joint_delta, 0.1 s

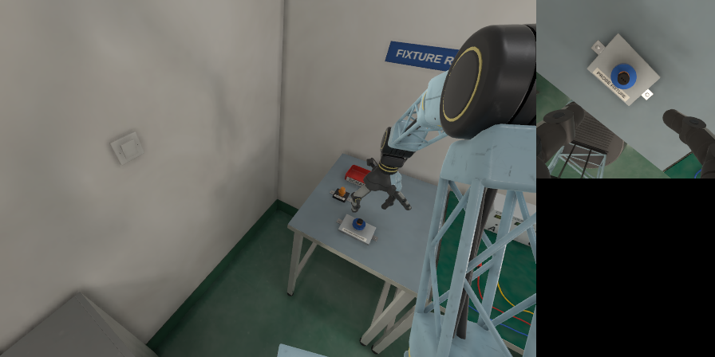R joints -6 28 -9 107 6 46 63, 685 -11 171, -1 0 -100, 35 -94 0, 91, tips 0 -60 176, 30 123 159, 0 54 178, -30 123 159. Torso joints 480. Camera 22 222 838, 72 17 -67, 23 -97 0

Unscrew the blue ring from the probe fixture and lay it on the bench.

R453520444496540491700505t500499500i500502499m500504500r500502499
